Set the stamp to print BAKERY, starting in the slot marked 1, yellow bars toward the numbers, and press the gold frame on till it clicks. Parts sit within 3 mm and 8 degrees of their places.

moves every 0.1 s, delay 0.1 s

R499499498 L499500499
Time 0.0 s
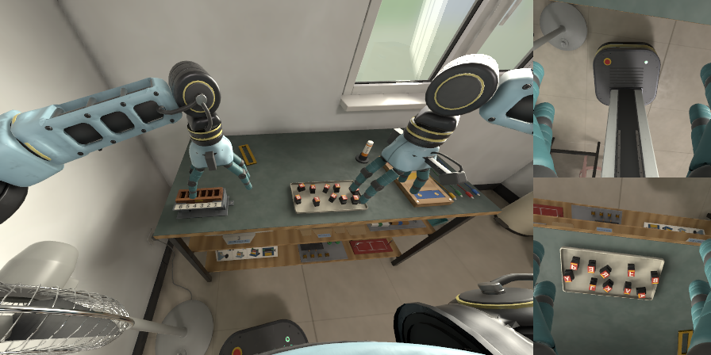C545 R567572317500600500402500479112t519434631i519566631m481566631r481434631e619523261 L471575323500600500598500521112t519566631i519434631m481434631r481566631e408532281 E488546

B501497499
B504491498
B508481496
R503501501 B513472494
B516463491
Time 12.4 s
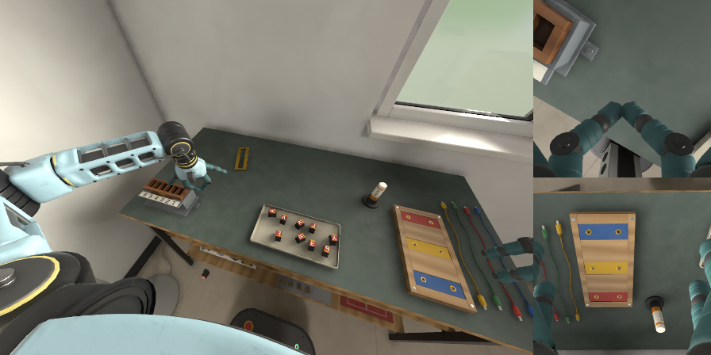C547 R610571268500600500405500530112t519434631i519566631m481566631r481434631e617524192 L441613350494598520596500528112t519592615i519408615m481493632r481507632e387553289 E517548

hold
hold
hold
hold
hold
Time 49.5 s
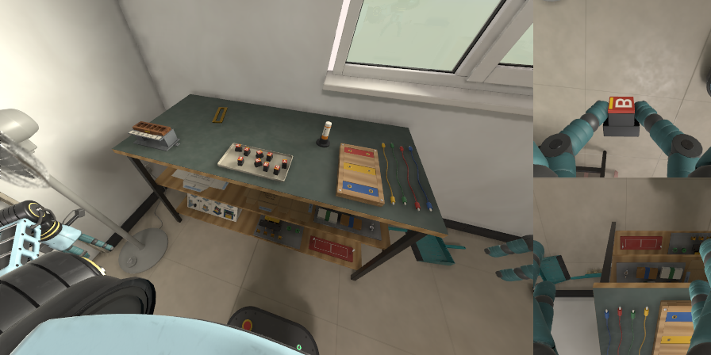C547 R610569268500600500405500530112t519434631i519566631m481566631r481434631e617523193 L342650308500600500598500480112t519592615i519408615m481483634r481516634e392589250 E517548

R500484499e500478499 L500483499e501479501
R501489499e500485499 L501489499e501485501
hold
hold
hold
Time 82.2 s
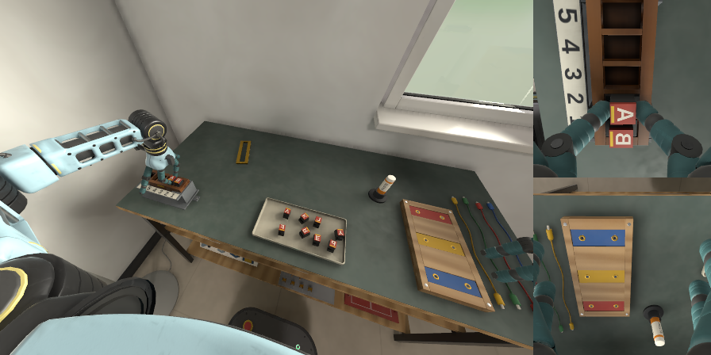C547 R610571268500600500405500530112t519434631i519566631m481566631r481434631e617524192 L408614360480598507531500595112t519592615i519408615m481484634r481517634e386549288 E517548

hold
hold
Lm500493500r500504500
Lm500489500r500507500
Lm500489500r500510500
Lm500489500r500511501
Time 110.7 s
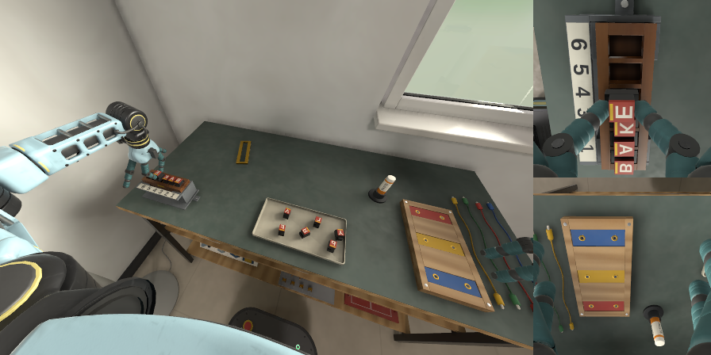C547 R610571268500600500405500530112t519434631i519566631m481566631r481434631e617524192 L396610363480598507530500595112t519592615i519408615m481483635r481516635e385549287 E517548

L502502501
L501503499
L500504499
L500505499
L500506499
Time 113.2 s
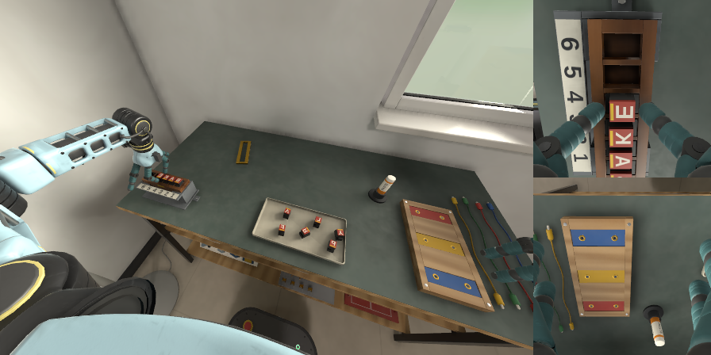C547 R610571268500600500405500530112t519434631i519566631m481566631r481434631e617524192 L396613364480598507531500595112t519592615i519408615m481477631r481522632e386550287 E517548

L512480496500510500500
L527485492500521500500
L541492489500533500500
L554497485499543500500
L562499483499549500500
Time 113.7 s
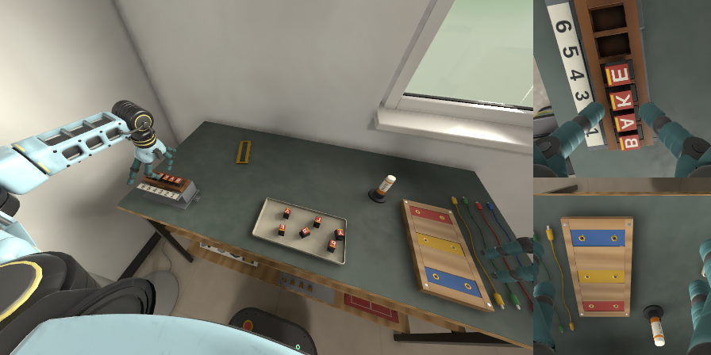C547 R610571268500600500405500530112t519434631i519566631m481566631r481434631e617524192 L407607361483598512558500582112t519592615i519408615m481477631r481522632e384549285 E517548

L566500481500552500500
L568500480500553499500
Re500500499 L569499479500553499500e506499511
L569499478499553499500
L569499477499553499500
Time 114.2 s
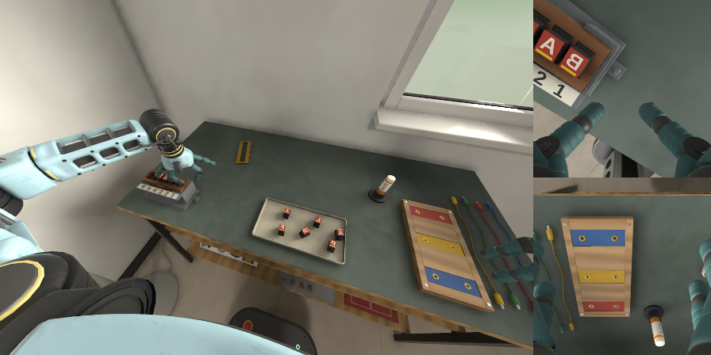C547 R610571268500600500405500530112t519434631i519566631m481566631r481434631e617524192 L438607353496598521599501515112t519592615i519408615m481477631r481522632e386549289 E517548

L568500476499553499500
L568500475500553499500
L568500473500553499500
L567500472500553499500e528504530
L566500472499553499500e533503532
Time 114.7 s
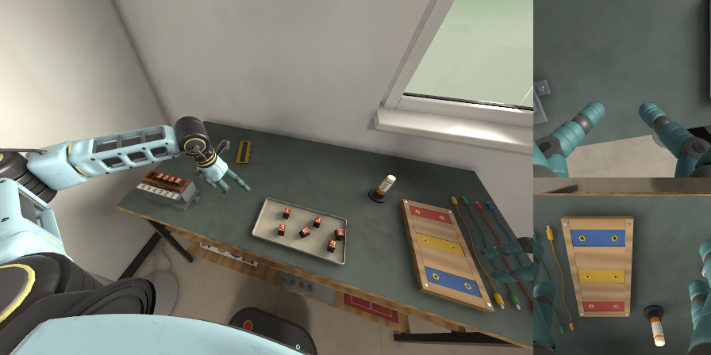C547 R610571268500600500405500530112t519434631i519566631m481566631r481434631e617524192 L472607341513598515572501431112t519592615i519408615m481477631r481522632e395551300 E517548

L566499471499553499500e536502532
L565499471499553499500
L563499470500553499500
L562500470500553499500
L561500469499552499500
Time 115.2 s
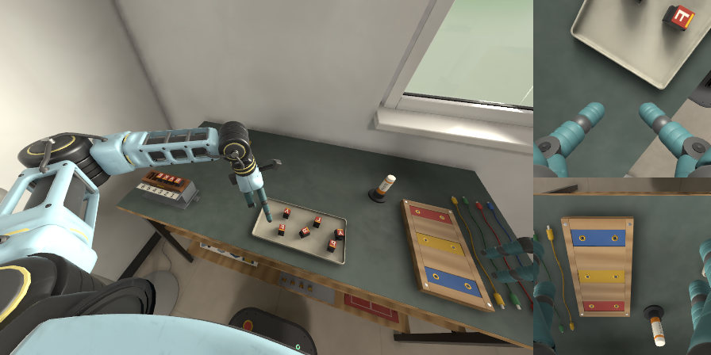C547 R610571268500600500405500530112t519434631i519566631m481566631r481434631e617524192 L498607330520598502506500400112t519592615i519408615m481477631r481522632e415552314 E517548

L560503470499552499500
L558511471499552499500
L556522472500551499500
L548533475500545499500
L539538479500537498500
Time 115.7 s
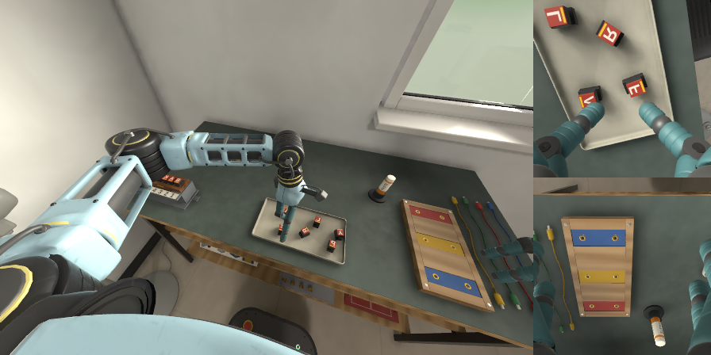C547 R610571268500600500405500530112t519434631i519566631m481566631r481434631e617524192 L526614316513598484427499432112t519592615i519408615m481477631r481522631e443557321 E517548

L525532486500525498500
L513522493501514499500
L504511497
L500504499
hold
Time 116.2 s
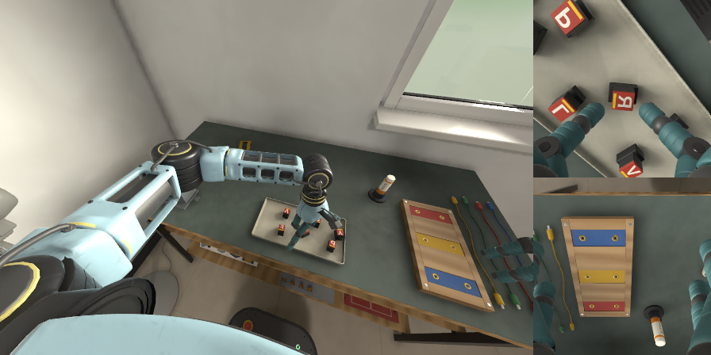C547 R609571268500600500405500530112t519434631i519566631m481566631r481434631e617524192 L533623312510598482413500451112t519592615i519408615m481477631r481522631e452562319 E517548

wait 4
L498499500
hold
hold
hold
L498505499
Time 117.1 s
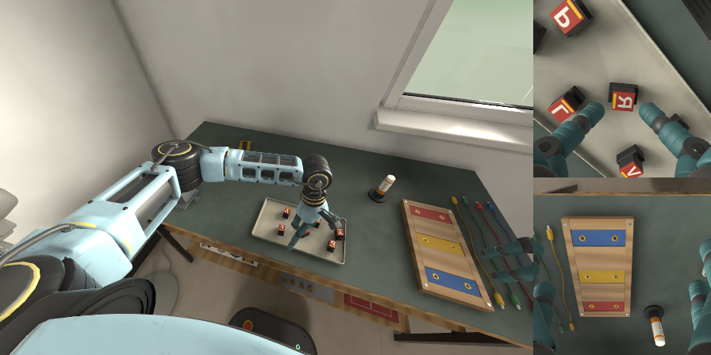C547 R609571268500600500405500530112t519434631i519566631m481566631r481434631e617524192 L533623312510598482413500451112t519592615i519408615m481477631r481522631e452561319 E517548

L498511499
L498515499
L499515499499500499500
L499512499
L499508499
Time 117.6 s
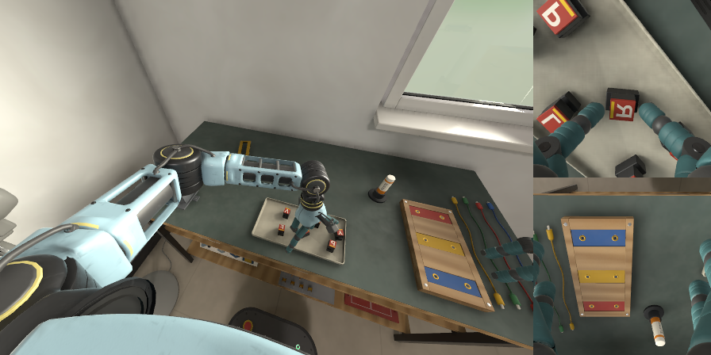C547 R609571268500600500405500530112t519434631i519566631m481566631r481434631e617524192 L533629312510598481413500451112t519592615i519408615m481477631r481522631e452564319 E517548

hold
hold
hold
Lm500507500r500492500
Lm500510501r500490501
Lm500510500r500490500
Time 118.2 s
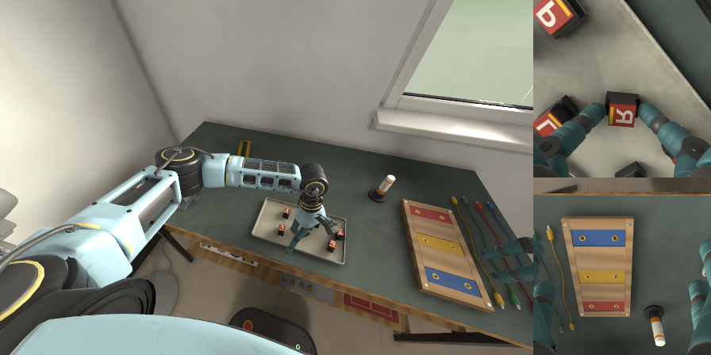C547 R609571268500600500405500530112t519434631i519566631m481566631r481434631e617524192 L533630312511598481413500451112t519592615i519408615m481482632r481518632e452565319 E517548

Lm500510500r500489499
Lm500512499r500487498
Lm500512498
Lm500512497
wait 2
L499496499
L498489499
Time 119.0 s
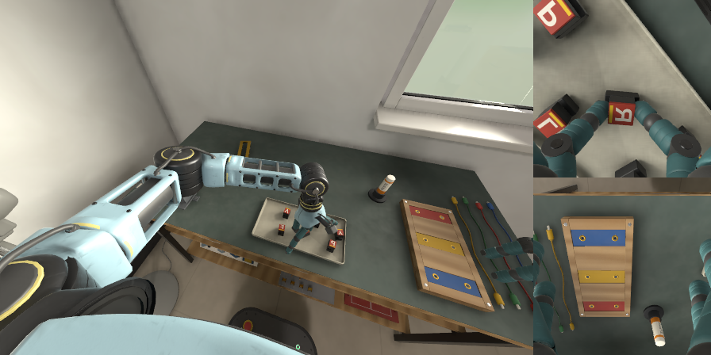C547 R610571268500600500405500530112t519434631i519566631m481566631r481434631e617524192 L533629312511598481413500451112t519592615i519408615m481483634r481516634e452564319 E517548

L497473501500498500500
L492458503500495500500
L482448507500485500500
L470446512500474500500
L457454519500462500500
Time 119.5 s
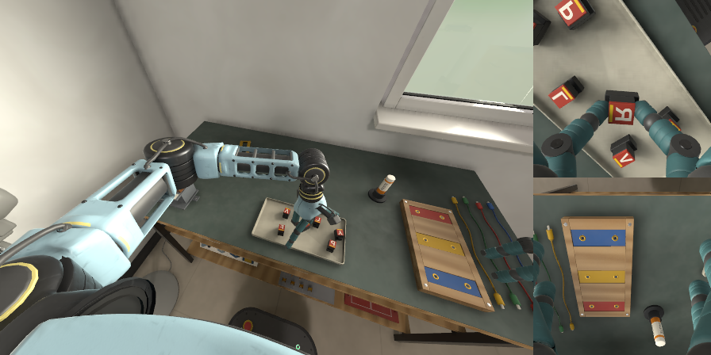C547 R609571268500600500405500530112t519434631i519566631m481566631r481434631e616524192 L529614314513598483419501441112t519592615i519408615m481483634r481516635e443557321 E517548

L447466524500454500500e440480495
L441480527500450500500
L439491528499448500500
L438497528499448501500
L437500528499448501500
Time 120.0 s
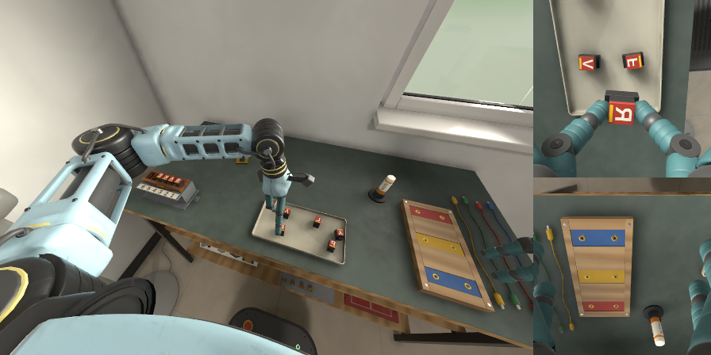C547 R610571268500600500405500530112t519434631i519566631m481566631r481434631e617524192 L506602325522598496479501402112t519592615i519408615m481483634r481516635e416551315 E517548

L436500529500448501500
L434500528500448500500
L433500528500448500500
L432500527500448501500
L432500527500448501500
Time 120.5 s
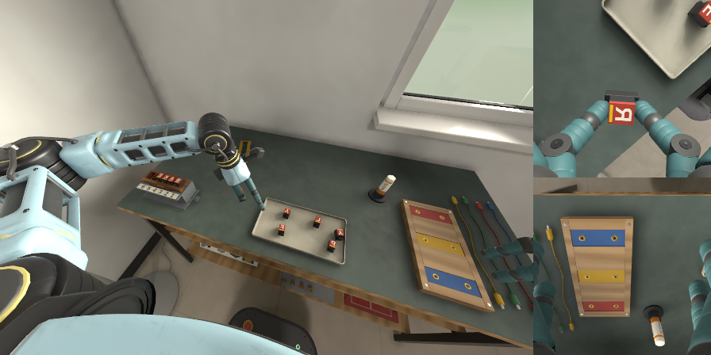C547 R610571268500600500405500530112t519434631i519566631m481566631r481434631e617524192 L477602339519597512557500418112t519592615i519408615m481483634r481516635e395550300 E517548

L432500526500448501500
L431500525500447501500
L430500524500447501500
L430500523500448501500
L430500522500448501500
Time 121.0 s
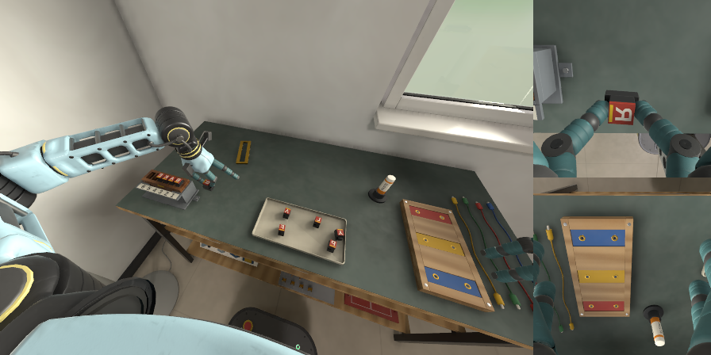C547 R610571268500600500405500530112t519434631i519566631m481566631r481434631e617524192 L443602352502598521600499494112t519592615i519408615m481483634r481516635e386548288 E517548

L430500521500448501500
L430500519500448501500
L431500518500448501500
L432500517500448501500
L434500517500449501500
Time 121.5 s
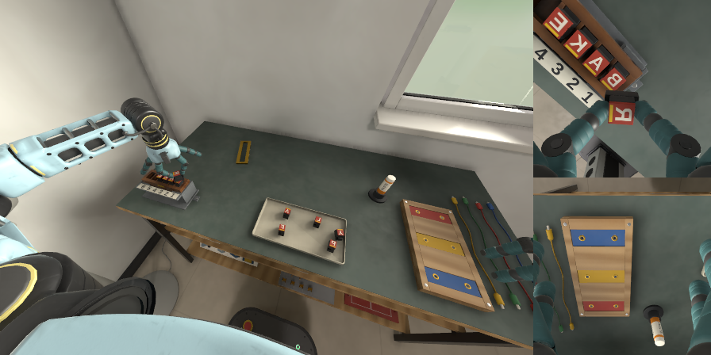C547 R610571268500600500405500530112t519434631i519566631m481566631r481434631e617524192 L414602360488598516578500562112t519592615i519408615m481483634r481516635e384548284 E517548

L438500515500452501500
L450500512501460501500
L463502508501470501500
L479509504500483501500
L490515501500492501500e502500505
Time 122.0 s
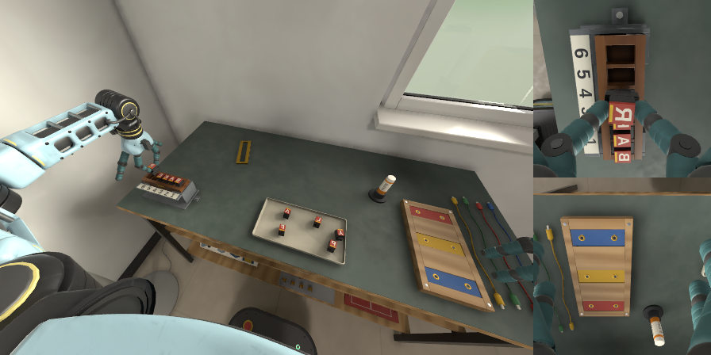C547 R610571268500600500405500530112t519434631i519566631m481566631r481434631e617524192 L390604365481598505525500597112t519592615i519408615m481483634r481516635e386549288 E517548

L497516500
L499512500
L500507499
hold
hold
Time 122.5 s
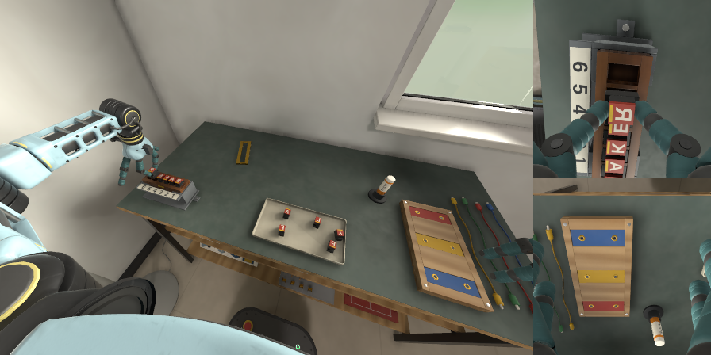C547 R610572268500600500405500530112t519434631i519566631m481566631r481434631e617524192 L389609366480598505523500597112t519592615i519408615m481483634r481516635e386549288 E517548

hold
hold
hold
L501499498
L502499498
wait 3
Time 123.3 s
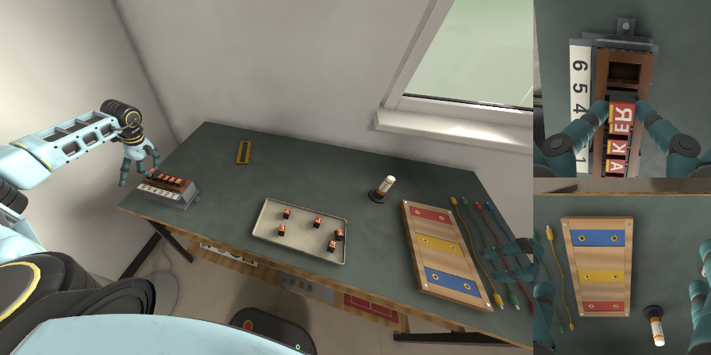C547 R610572268500600500405500530112t519434631i519566631m481566631r481434631e617524192 L390609365480598505523500597112t519592615i519408615m481483634r481516635e386549288 E517548

hold
L500501500
L500503500500501500500
L500505499
L500505499
L500505499
L500506499
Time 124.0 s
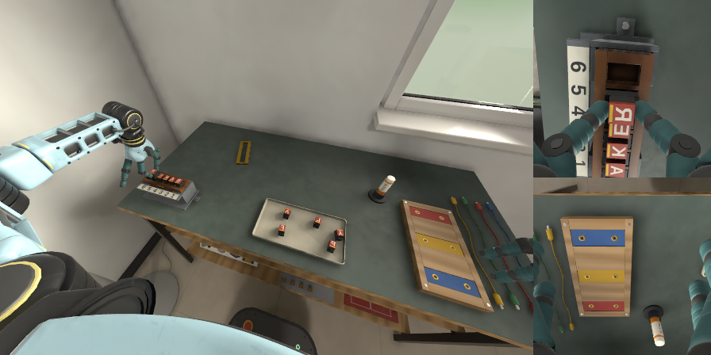C547 R610572268500600500405500530112t519434631i519566631m481566631r481434631e617524192 L390612366480598505524500597112t519592615i519408615m481483634r481516635e386550288 E517548

L500506499
L500506499
L501505499
L501504499
hold
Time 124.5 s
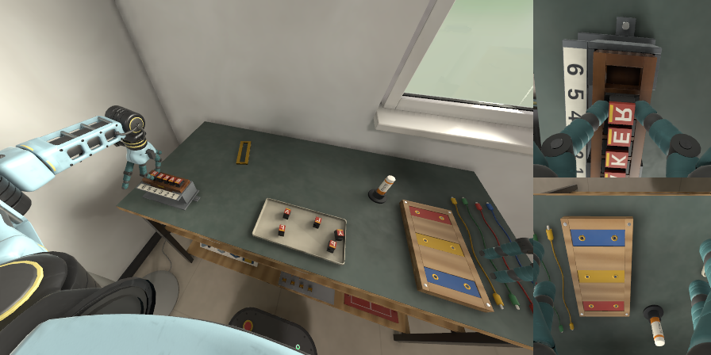C547 R610572268500600500405500530112t519434631i519566631m481566631r481434631e617524192 L390614366480598505524500597112t519592615i519408615m481483634r481516635e386550289 E517548

hold
hold
Lm500496500r500506500
Lm500493500r500510500
Lm500491500r500511500
Lm500495500r500506500
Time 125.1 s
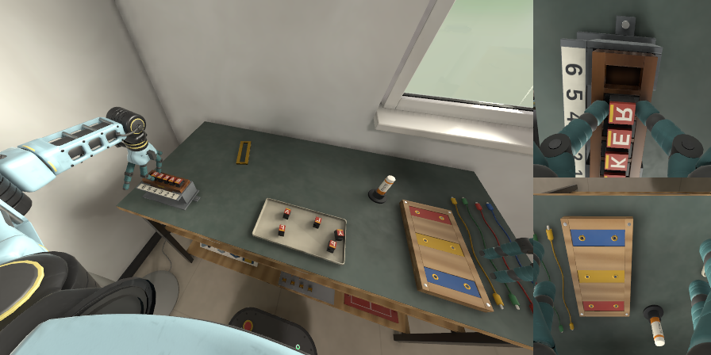C547 R610572268500600500405500530112t519434631i519566631m481566631r481434631e617524192 L390615366480598505524500597112t519592615i519408615m481477634r481524635e386550289 E517548

Lm500500498r500500498
Lr500497498
Lm500502498r500497498
Lm500501498r500498498
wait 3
L500495499
L501490499
